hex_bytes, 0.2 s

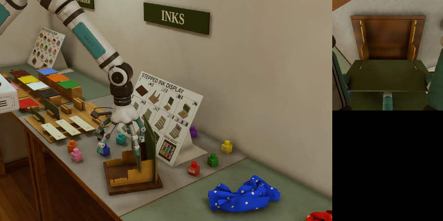R -143 610 1171, 2 100 0, 64 -2 77, 151, tips 0 -119 127, 110 -36 130, 53 73 148, -25 35 148, -85 -28 147. Base. Camera 1617, 0 38 92, 100 0 0

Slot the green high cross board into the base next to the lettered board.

7FE8028A080080080023C800800800800800800800800800800800800800800800800800800
